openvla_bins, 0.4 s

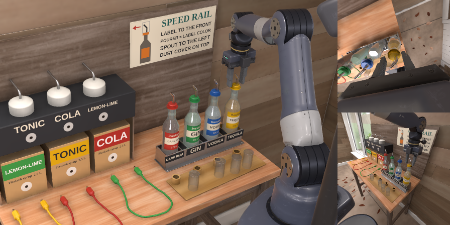R 238 -110 1827, -5 84 54, 86 -24 45, 44. Base. Camera 1125, 5 -84 -53

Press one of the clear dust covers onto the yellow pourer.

131 95 103 128 133 131 102 128 128 128
